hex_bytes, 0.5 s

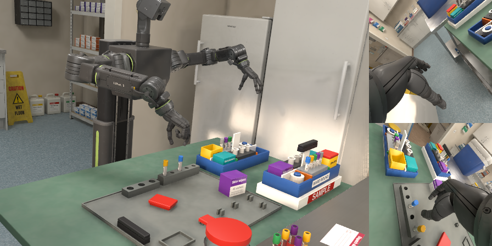R 15 408 1231, 0 100 0, 100 0 -3, 19, tips 13 18 104, 12 61 105, 5 37 62, -8 34 55, -18 33 50. L 352 322 1891, 0 100 0, -82 0 57, 81, tips 13 10 103, 18 -89 104, 3 -90 105, -11 -90 102, -24 -88 86. Base. Camera 552, 2 27 96, 100 -9 0

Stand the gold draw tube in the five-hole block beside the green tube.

6BD7048C2803811834C348008008008008008008008008008008008008008008008048007FF800800800000800800800800800800800800800800800800800800800800800800
